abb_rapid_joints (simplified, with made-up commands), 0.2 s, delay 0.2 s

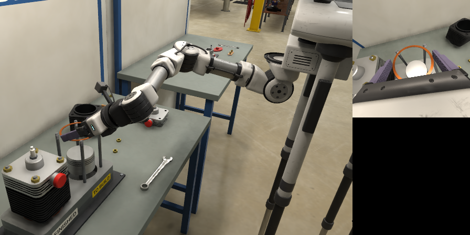R joints -16 104 -99 83 -132 92 100, 746 491 228, 85 1 -53, 0 -100 -1, 106. Torso joints 620. Base. Camera 241 1099 695, 28 -83 -48, -93 -36 8
MoveAbsJ [-15.9,104.1,-99.3,83.3,-132.2,91.6,100.4], v10, fine, tool0;
g_MoveTo 105.5;
Set_torso [620.2];
Set_base [0.0,0.0,0.0];

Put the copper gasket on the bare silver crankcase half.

MoveAbsJ [-16.3,100.2,-102.3,83.7,-135.6,90.3,103.8], v200, fine, tool0;
g_MoveTo 103.7;
